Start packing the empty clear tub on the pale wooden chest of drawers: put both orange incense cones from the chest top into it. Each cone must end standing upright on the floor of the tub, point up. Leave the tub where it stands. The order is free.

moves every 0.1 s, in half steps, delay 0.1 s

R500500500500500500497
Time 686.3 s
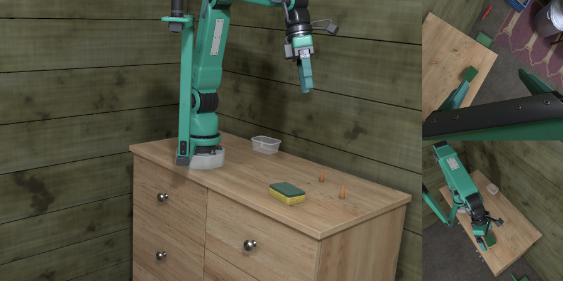C515 R566553570518595473489475404110

R504506504500496500500
R510514509499490501491
R519526515497478506500
R526536522496468507495
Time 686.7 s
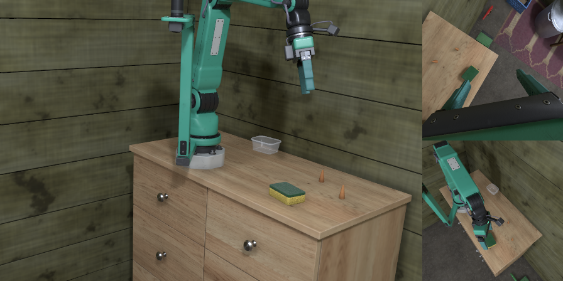C515 R567554571519595473492474404101

R532542524496460510500
R532544527495456512495
R532542527495454512500
R531542526495454512496
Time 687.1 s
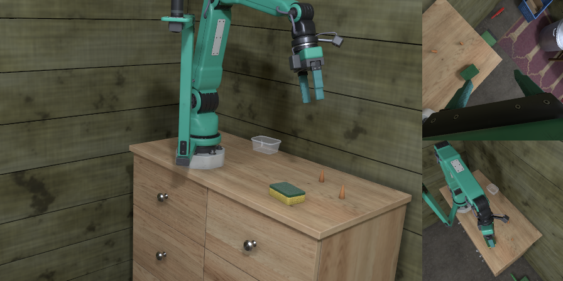C515 R572561575519595475516472405091

R529538524493454510500
R528538523493454510495
R526536522493454510500
R526536522495454512496
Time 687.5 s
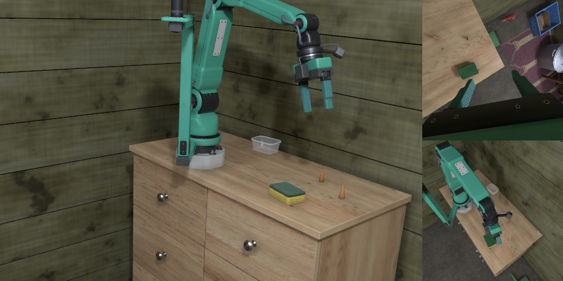C515 R577568579520595477543471415082

R525534520495454512500
R525534520493454510496
R523534519493454510500
R523534519493454510497
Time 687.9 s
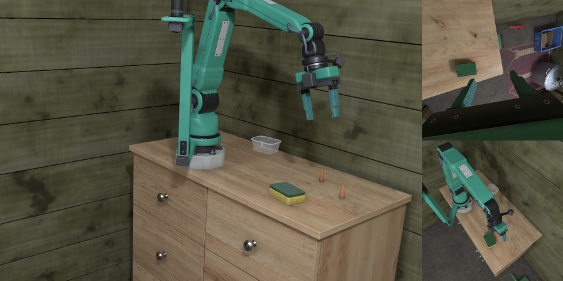C515 R581574582520596479567472431074

R523534519493454510500
R522534518493454510496
R521534519495454509500
R521532519495454509496
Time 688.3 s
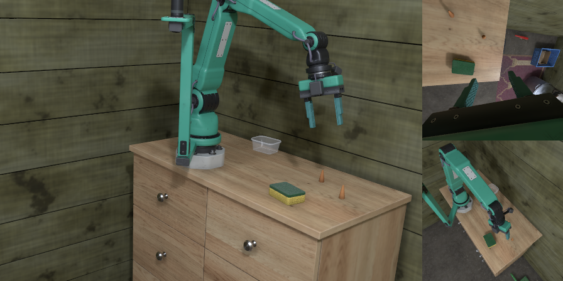C515 R585580585519596481584474453067

R521532519495454509500
R520534516495454509496
R522534518495454509500
R522534518495454509496
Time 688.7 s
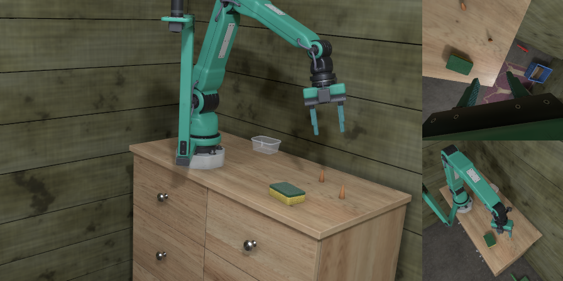C515 R588585588519597483595478479059

R520534516495454509500
R520536516493454507496
R519536518493454507500
R519538518493454507496
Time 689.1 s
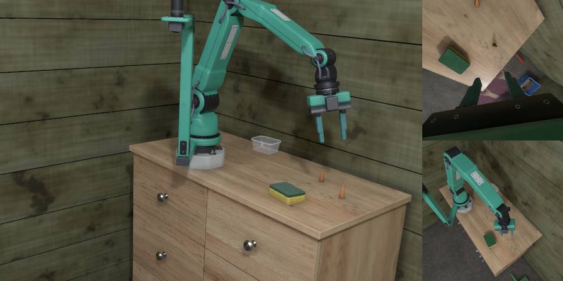C515 R592591591518597485598482507051

R519538518495454509500
R520538516495454509495
R520540516495454509500
R520542516493454507500
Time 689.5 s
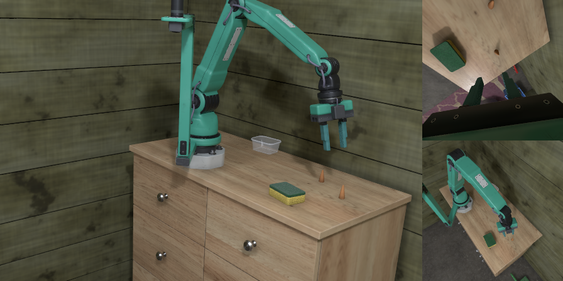C515 R595598594518597486593488534042

R519544518493454507500
R519546518493454507500
R518550516493454507500
R519556515493454507497
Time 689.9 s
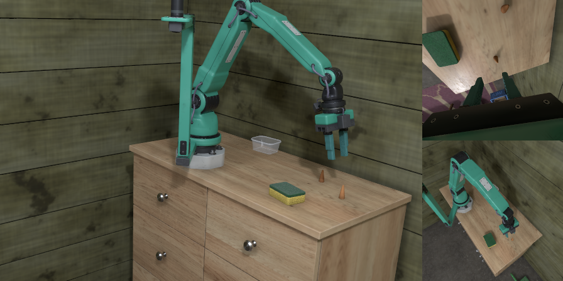C515 R598605597517598488581493559042

R516560515495456506500
R515560514496460507500
R510554509497466506500
R506544505497476503500
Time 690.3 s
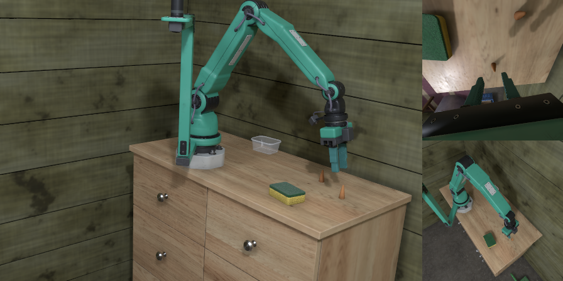C515 R601616599516598489563498577039

R503530503499484501500
R501516501
hold
hold
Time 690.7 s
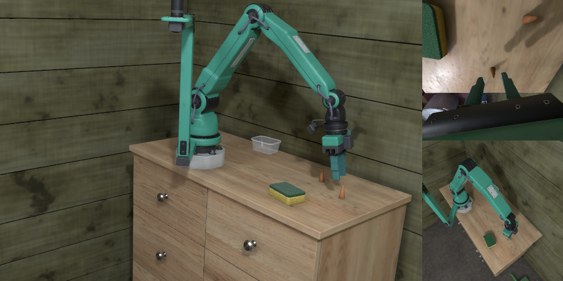C515 R602621600516598489556500583039

hold
R508508494500500500496
R515520489500500500490
R518534489
R514542491500500500492
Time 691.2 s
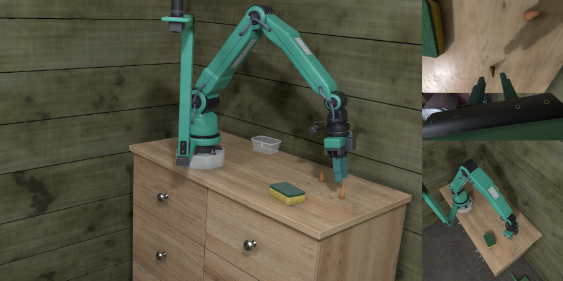C515 R603622599516598490556500583029

R510540495
R504536498
R500528500
R500518500
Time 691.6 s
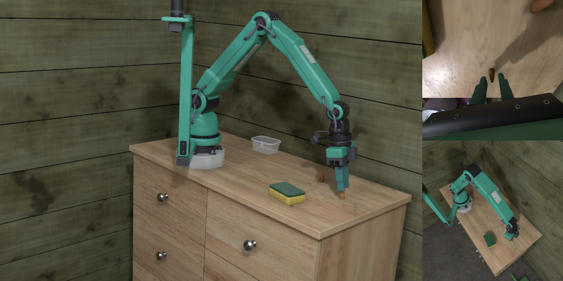C515 R605629598516598489556500583025

R500510500
R500504500
hold
hold
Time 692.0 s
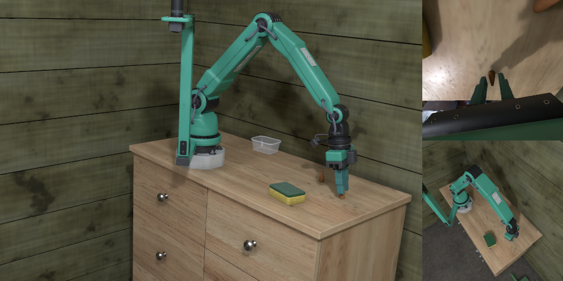C515 R605631598516598489556500583025

R500500500500500500483
hold
hold
hold
hold
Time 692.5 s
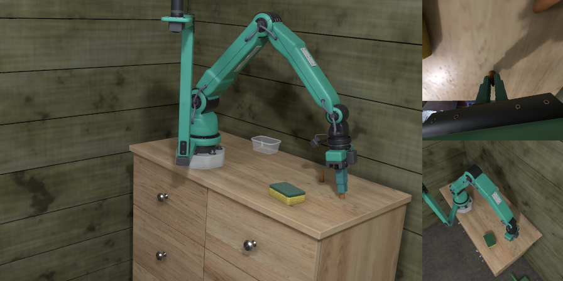C515 R605631598516598489556500583010

hold
R499486501
R497470506
R490452529500496500500
R478444556500492500500
R467450586500486500500
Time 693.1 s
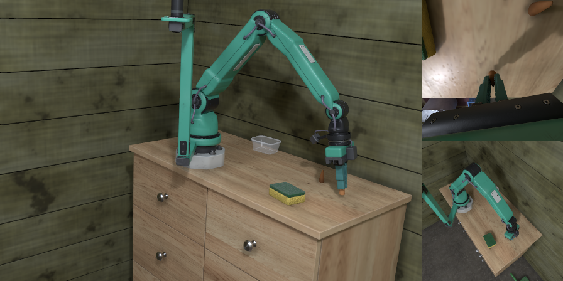C515 R604627599516598489555500583010

R460460605500484500500
R457472618500480500500
R455478622500478500500
R454484624500476500500
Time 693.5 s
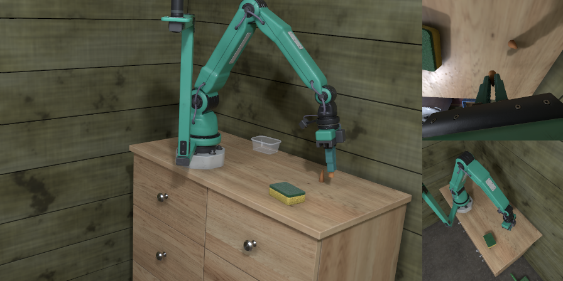C515 R598619615517598491548500588010

R456486625500474500500
R454490626501470501500
R454490626501468501500
R453492628501466501500
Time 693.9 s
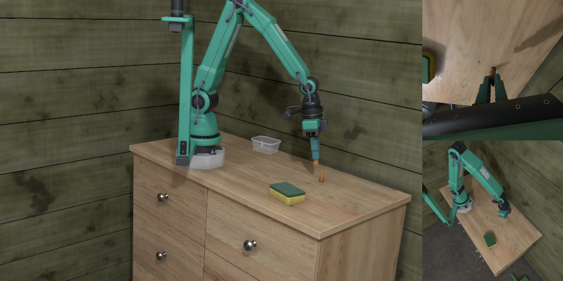C515 R590617636519598493534500594010

R453494628500464500500
R453496628500462500500
R453496628500460500500
R453496628501458501500
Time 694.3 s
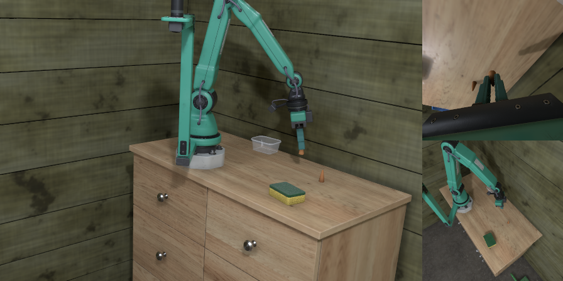C515 R582615657519598497513500599010

R453498628501456501500
R453498625501454501500
R453500622500454500500
R454502618500454500500
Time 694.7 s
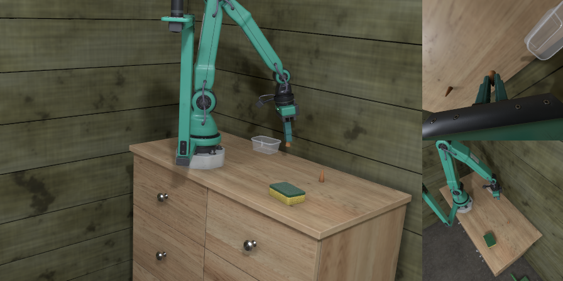C515 R574615678519598502488500599010

R457504615500454500500
R458504605500458500500
R461506595500462500500
R469508572500472500500
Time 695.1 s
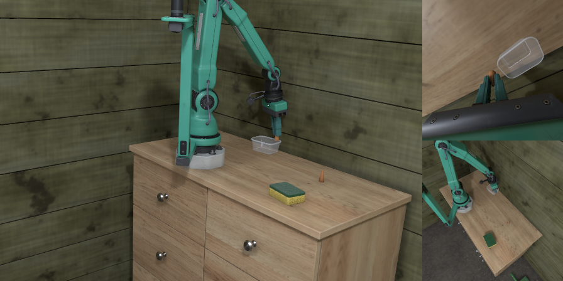C515 R566615696518598507462500592010

R479510552500482500500
R488508530500490500500
hold
hold
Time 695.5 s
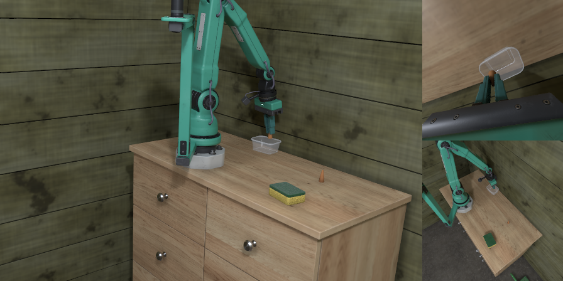C515 R562617705517598510450500587010

hold
hold
R500512503
R500526506500498500500
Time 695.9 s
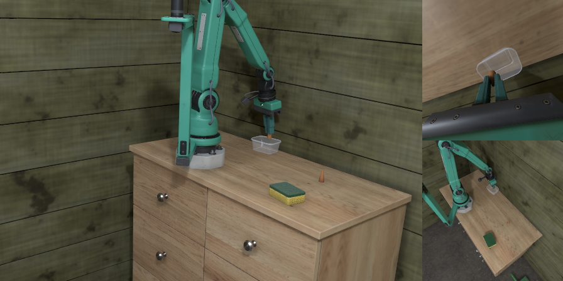C515 R562617706517598510449500586010

R500540506
R499546504
R500544503
R499540501
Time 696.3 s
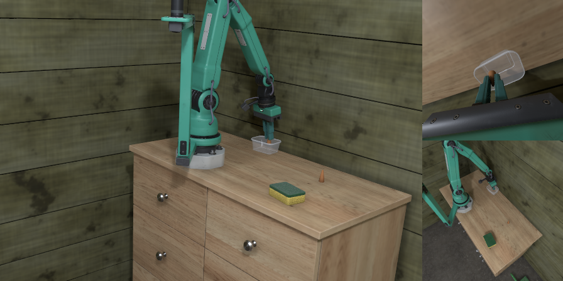C515 R562624707516598510448500586010

R500534500
R500528500
R500520500
R500512500
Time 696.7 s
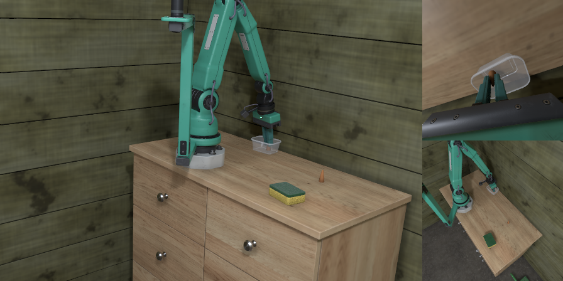C515 R562629707516598510448500586010

R500506500
hold
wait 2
R500500500500500500511
hold
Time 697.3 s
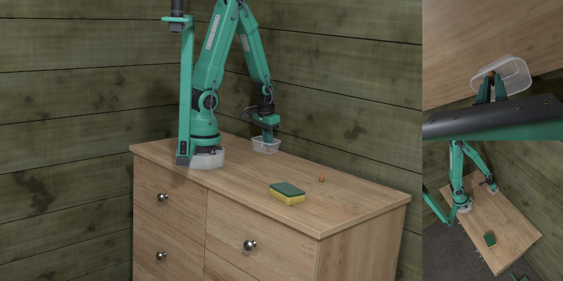C515 R562631707516598510448500586010

hold
hold
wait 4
R500488500
R501470499
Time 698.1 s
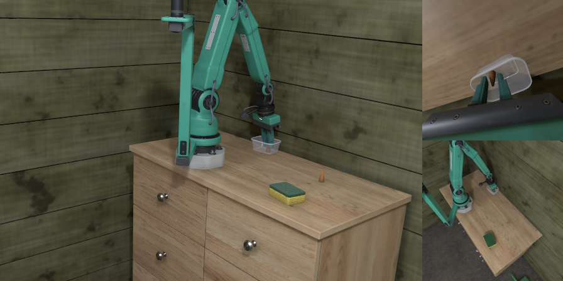C515 R562631707516598510448500586021

R505444488500504500500
R512424475500512500500
R523422445500524500500
R536432419500534500503
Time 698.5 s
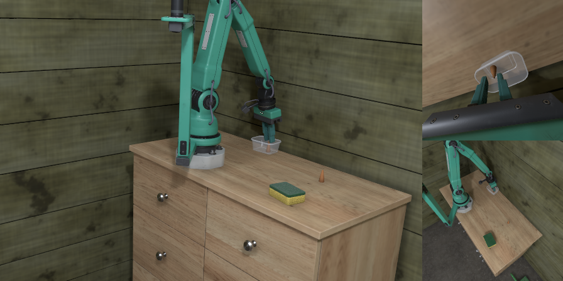C515 R563623706517598509450500587021

R545454398500542500500
R548472389500546500506
R549486382500548500500
R552494376500548500503
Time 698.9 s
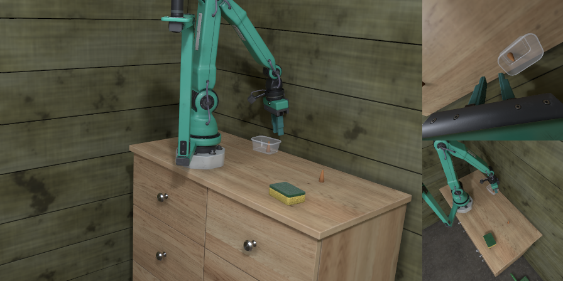C515 R569613691518598506471500596027

R553500372500548500500
R554504368500546500503
R555508366499544499500
R555512363499542499504
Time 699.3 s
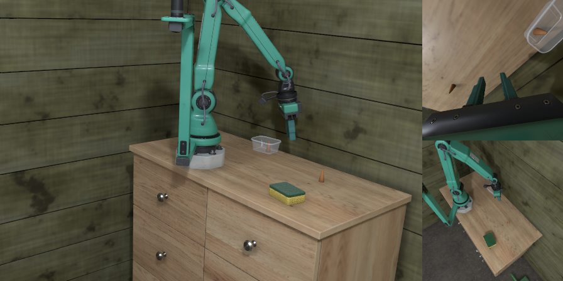C515 R578612671519598500499500600033

R554518365499540499500
R553522366499538499500
R549526376499532499500
R544528391499526499500
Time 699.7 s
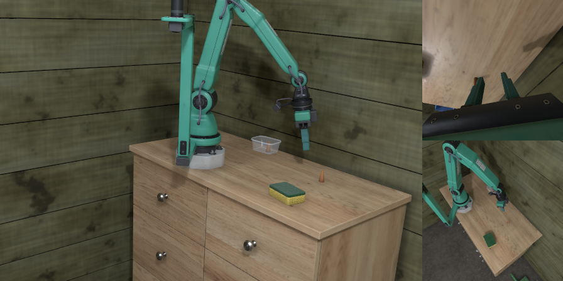C515 R587615649519598496522500597037

R531530419500518500500
R519528447500512500503
R510520471
hold
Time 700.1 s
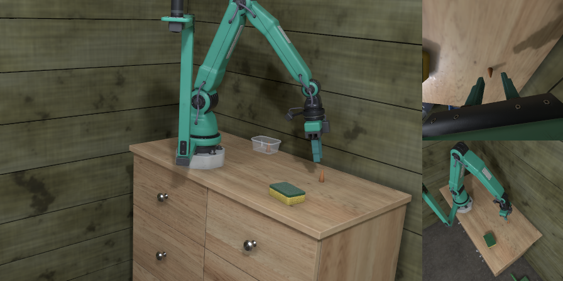C515 R593619635518598493535500594037

hold
hold
hold
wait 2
R508510497500500500495
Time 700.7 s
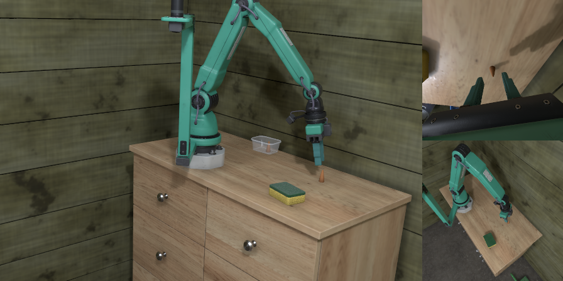C515 R594620633518598493536500593040

R515522495500500500488
R517534494
R513540495500500500497
R508540497
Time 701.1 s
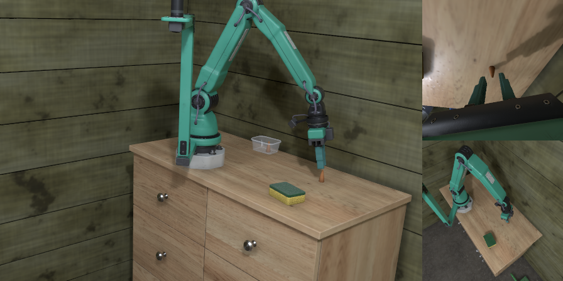C515 R596624632518598493536500593025

R503536500
R501526499
R500518500
R500510500
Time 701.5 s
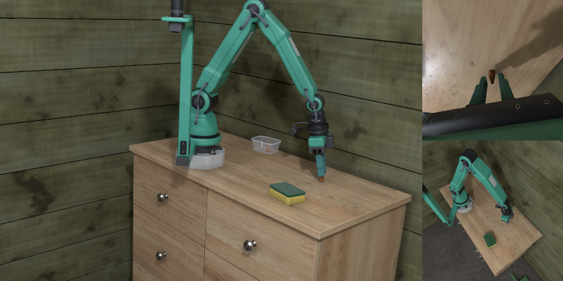C515 R597630632518598493536500593025

hold
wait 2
R500500500500500500483
hold
hold
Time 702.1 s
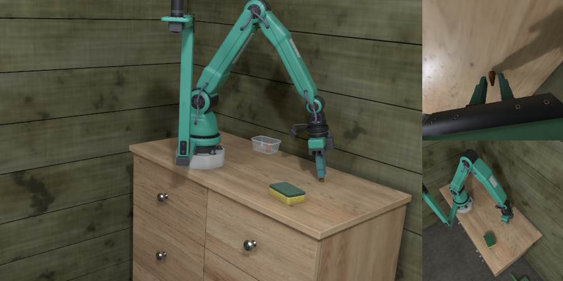C515 R597631632518598493536500593025

hold
hold
hold
R500486500
R497470506
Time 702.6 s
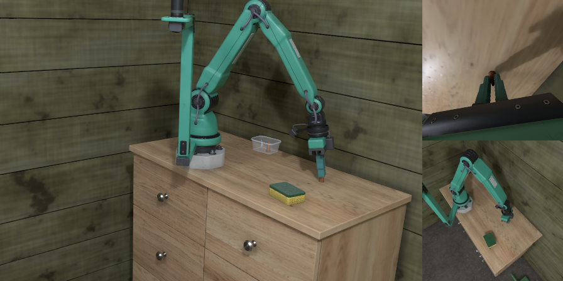C515 R597631632518598493536500593010

R491452524500494500500
R481442550500488500500
R468444579500480500500
R459454601500476500500
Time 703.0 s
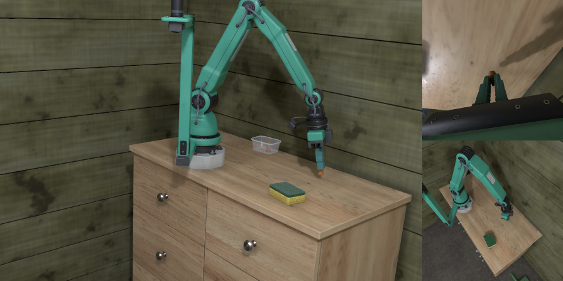C515 R595624635519598493533500594010

R452468614500470500500
R451478621500468500500
R450484622500464500500
R448488624500462500500
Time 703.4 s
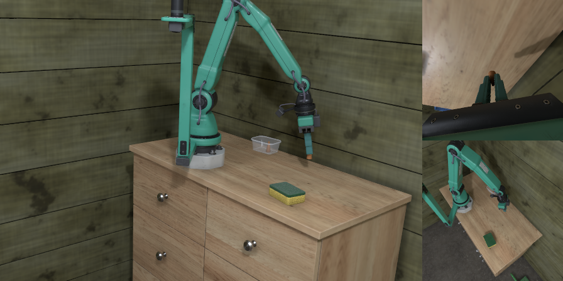C515 R588618653520598496517500599010

R448490624500460500500
R447492625500458500500
R446494624500456500500
R445496621501456501500
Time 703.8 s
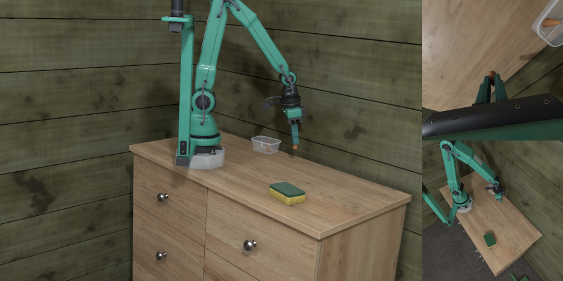C515 R579616673520598501494500600010

R444498617501454501500
R445498615500454500500
R442500613500454500500
R445502610500456500500
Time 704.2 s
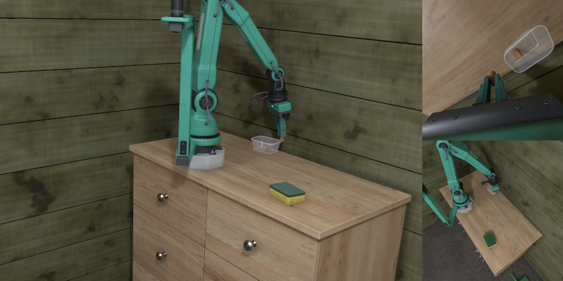C515 R570615692519598506468500595010

R448504601500460500500
R453508590500464500500
R462510568500474500500
R475512548500482500500
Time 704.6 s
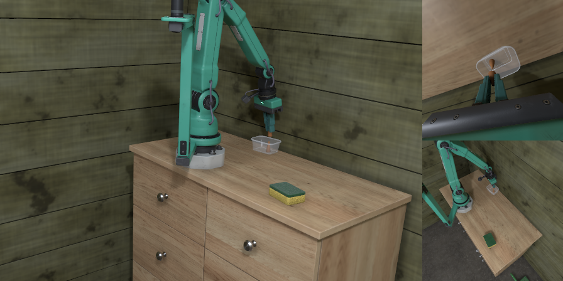C515 R561615709517598511446500584010

R486508527500490500500
hold
hold
hold
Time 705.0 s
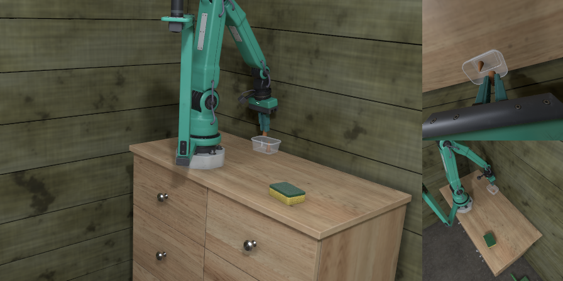C515 R558617714516598512439500579010

hold
R499514501
R497526503
R497542503
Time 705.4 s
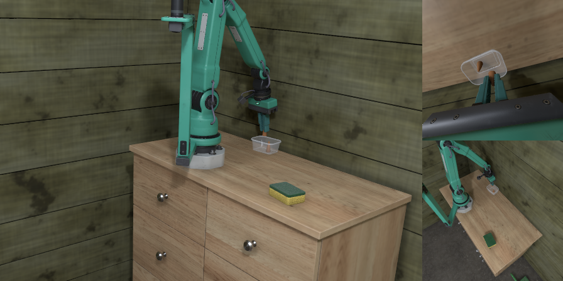C515 R558618715516598512439500579010

R497546500
R499546501
R500542500
R500534500
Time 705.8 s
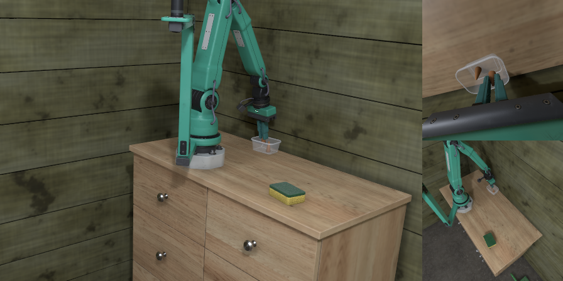C515 R558626715516598512439500579010

R500528500
R500520500
R500514500
hold
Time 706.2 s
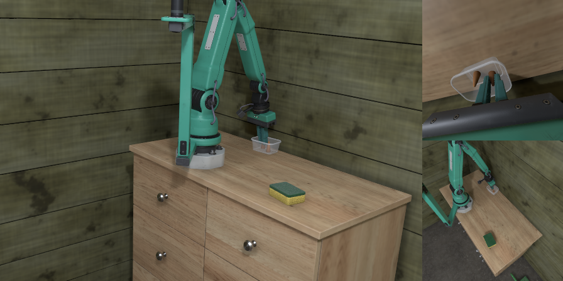C515 R558630715516598512439500579010

hold
hold
R500500500500498500511
hold
hold
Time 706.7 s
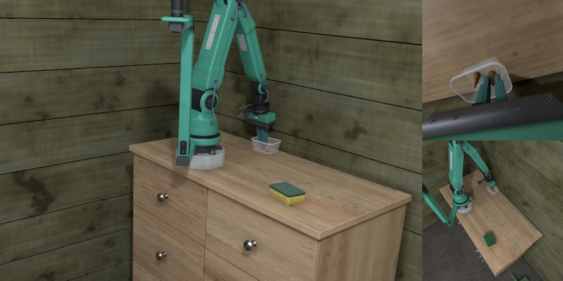C515 R558631715516598512439500579010

hold
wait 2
R500494500
R500482500
R500458500
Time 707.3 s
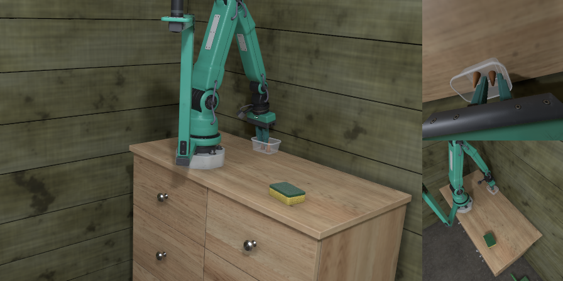C515 R558630715516598512438500579021

R500432500
R500408500500500500517
R500392500
R500390500500500500540
